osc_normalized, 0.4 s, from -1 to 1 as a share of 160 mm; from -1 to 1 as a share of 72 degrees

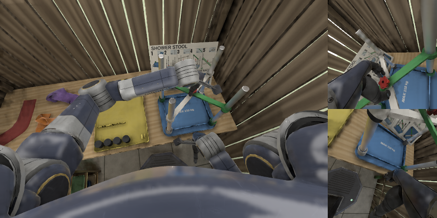R 167 -169 926, -40 2 -92, 88 -26 -39, 96, tips 15 -12 123, 21 106 124, 4 106 125, -13 107 122, -28 104 102. L 421 -185 1068, 0 0 -100, -78 63 0, 45, tips 16 -17 124, 24 -76 125, 6 -77 125, -10 -40 66, -22 -40 59. Base. Head -6 64. Camera 94 -7 1565, 44 -5 -90, -11 -99 0

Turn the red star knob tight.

[0.000, -0.004, -0.001, 0.000, 0.000, 0.000, -1.00, 0.000, 0.000, 0.000, 0.000, 0.000, 0.000, 0.000, 0.000, 0.000, 0.000, 0.000, 0.000, 0.000, 0.000, 0.000, 0.003, 0.000, 0.002, -0.001, -0.001, 0.484, 0.38, -0.001, -0.030, 0.000, 0.000, 0.036, 0.000, 0.000, 0.042, 0.000, 0.000, 0.000, 0.000, 0.000, 0.000, 0.000, 0.000, 0.000, 0.000, 0.000, 0.000]
